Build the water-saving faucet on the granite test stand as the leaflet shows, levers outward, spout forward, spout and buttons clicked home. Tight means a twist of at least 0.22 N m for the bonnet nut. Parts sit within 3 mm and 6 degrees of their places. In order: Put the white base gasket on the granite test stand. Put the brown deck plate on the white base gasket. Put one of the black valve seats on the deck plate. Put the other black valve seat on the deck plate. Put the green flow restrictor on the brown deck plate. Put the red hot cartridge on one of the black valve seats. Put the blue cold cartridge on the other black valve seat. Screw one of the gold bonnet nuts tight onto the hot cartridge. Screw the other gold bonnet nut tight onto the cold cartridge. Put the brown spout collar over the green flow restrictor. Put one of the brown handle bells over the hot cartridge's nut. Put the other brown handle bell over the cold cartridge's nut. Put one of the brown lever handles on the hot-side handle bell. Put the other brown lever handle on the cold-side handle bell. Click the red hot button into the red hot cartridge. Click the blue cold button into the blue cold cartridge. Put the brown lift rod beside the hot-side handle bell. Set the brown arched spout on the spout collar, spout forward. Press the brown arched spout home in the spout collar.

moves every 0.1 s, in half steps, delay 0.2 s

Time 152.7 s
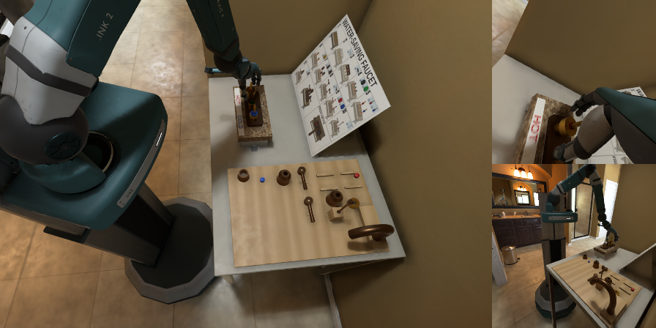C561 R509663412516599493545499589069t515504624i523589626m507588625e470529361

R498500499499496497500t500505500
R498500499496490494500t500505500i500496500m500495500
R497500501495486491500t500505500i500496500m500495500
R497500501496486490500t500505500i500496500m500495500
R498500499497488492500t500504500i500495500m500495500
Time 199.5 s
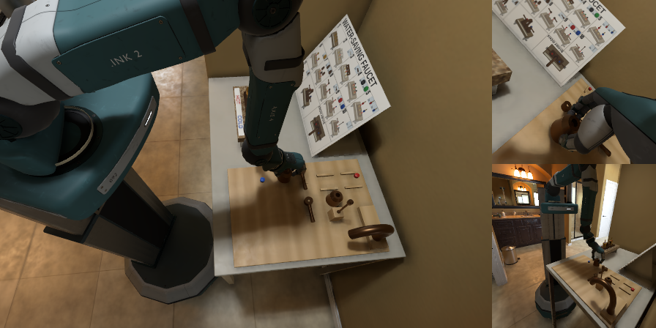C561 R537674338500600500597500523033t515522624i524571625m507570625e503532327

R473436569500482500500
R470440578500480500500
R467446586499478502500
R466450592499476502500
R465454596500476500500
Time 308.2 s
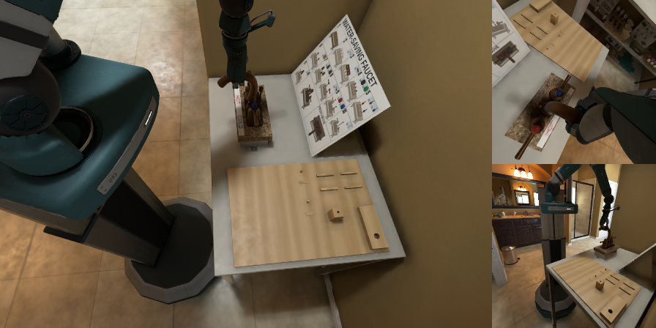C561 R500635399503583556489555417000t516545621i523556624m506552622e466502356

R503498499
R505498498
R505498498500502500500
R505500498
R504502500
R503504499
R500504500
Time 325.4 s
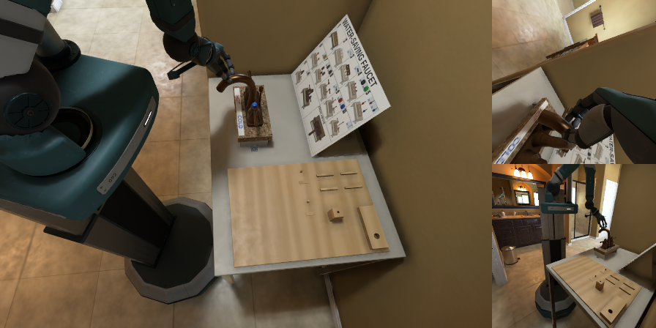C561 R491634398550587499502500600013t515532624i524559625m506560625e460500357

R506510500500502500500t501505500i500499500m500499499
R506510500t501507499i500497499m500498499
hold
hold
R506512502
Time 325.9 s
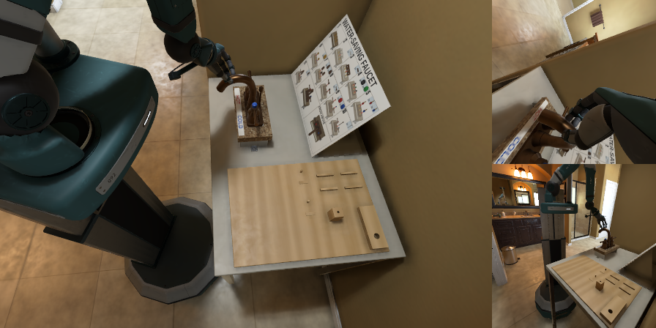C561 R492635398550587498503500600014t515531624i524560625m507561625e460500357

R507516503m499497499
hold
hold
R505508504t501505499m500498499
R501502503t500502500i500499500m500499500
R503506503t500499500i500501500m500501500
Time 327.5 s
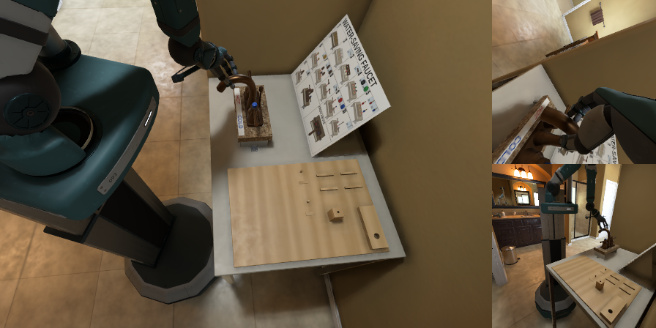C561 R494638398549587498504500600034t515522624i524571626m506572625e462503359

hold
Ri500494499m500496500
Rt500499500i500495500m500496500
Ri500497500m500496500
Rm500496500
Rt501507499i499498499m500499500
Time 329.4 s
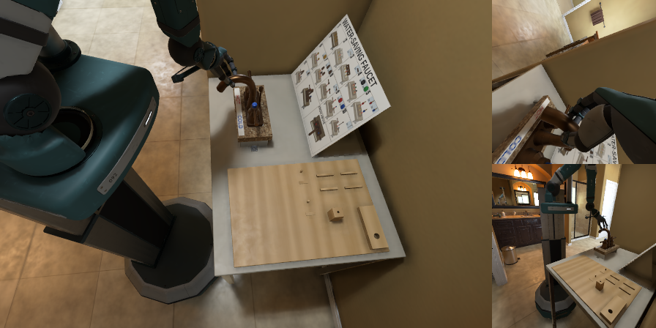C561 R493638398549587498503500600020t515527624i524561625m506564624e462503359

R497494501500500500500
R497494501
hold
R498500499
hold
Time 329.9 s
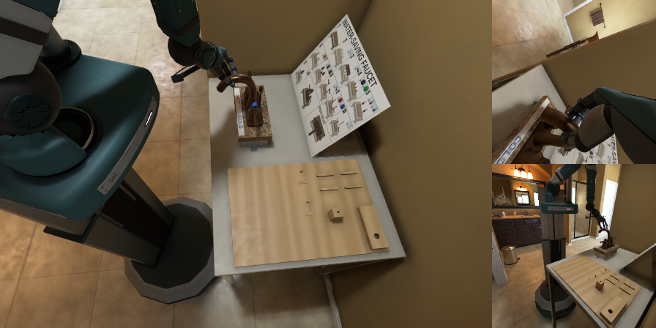C561 R493637398550587498503501600020t515527624i524561625m506563624e462502359

hold
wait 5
Rt502514496i499494498m500495498
R497496501t500504499i500498499m500498499
R497492501t500499500i500501500m500501500
Rt500497500i500504500m500504500
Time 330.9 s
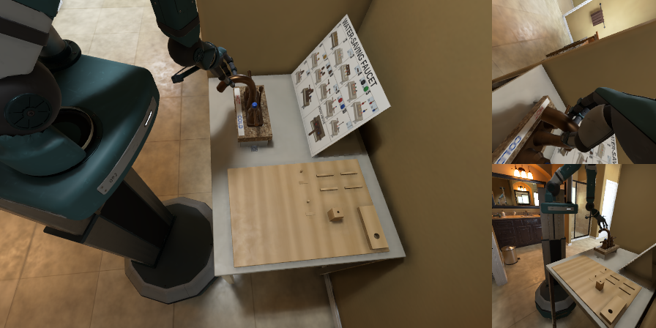C561 R493637398550587498503500600021t514527624i524561625m506564625e462503359

Rt500496500i500507500m500506500
Rt501490500i500513501m500511501
Rt501493500
hold
R498500499i500503500
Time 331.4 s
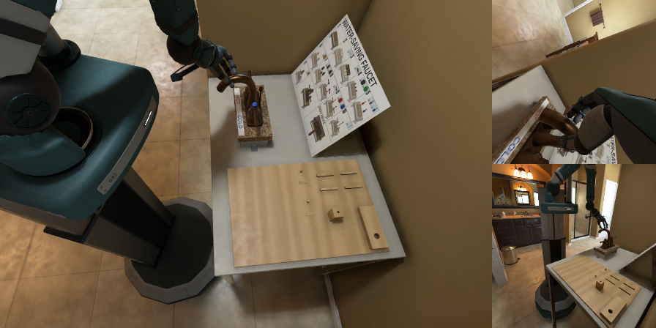C561 R493637398550587498503500600038t515519624i524571625m506572625e461502358

Rm500501500
R500494500
R500474500t500501500
R500450500
R499428497
R499420497497500501500
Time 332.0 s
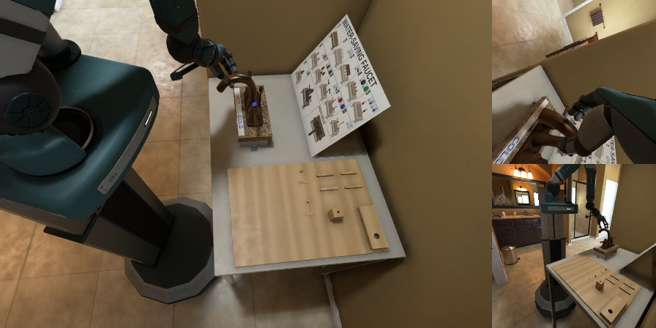C561 R493635398550587498503500600044t515517624i524576626m506576625e460500357

R502430501491500507500
R501448503482500512500
R503472503475500518500
R503488503470500520500
R502496505468500524500
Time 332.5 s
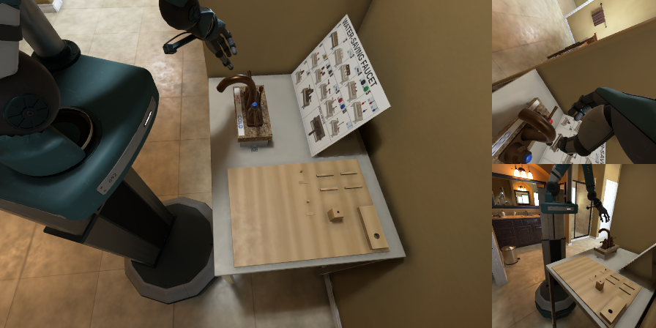C561 R493618398546589493503507600044t515518624i524576626m506576625e451487343

R500496504468500524500
R500498504468500524500
R501500503467500523500
R501500503467500523500
R500500504469500522500
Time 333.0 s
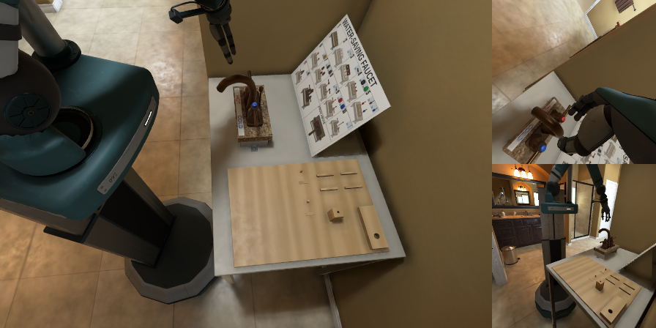C561 R492616398529590468498534594044t515518624i524576626m506576625e451488344

R500500504472500521500
R501500503475500518500
R502500501482500512500
R500500500488500508500
hold
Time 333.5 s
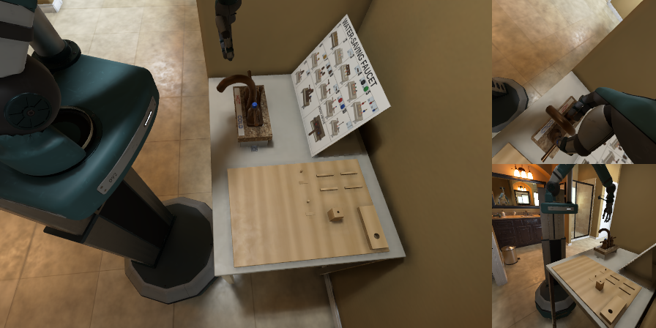C561 R492616398513583445490556582044t515518624i524576626m506576625e456494352

hold
hold
hold
hold
hold
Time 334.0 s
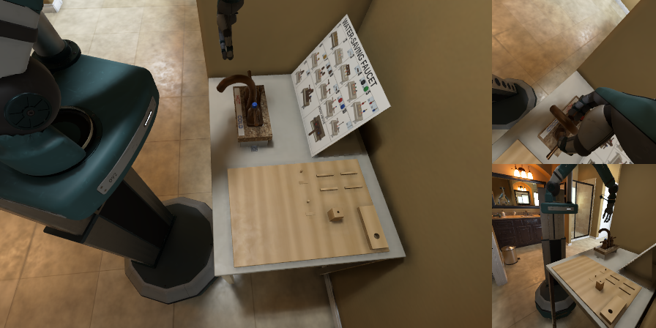C561 R492616398510580441488560579044t515518624i524576626m506576625e457496354

hold
hold
hold
hold
hold
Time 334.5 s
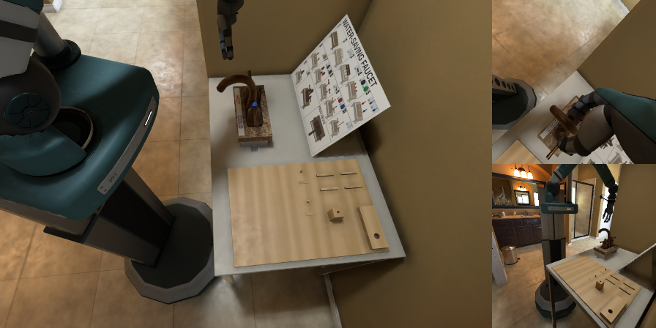C561 R492616398510580441488560579044t515518624i524576626m506576625e457496354

done
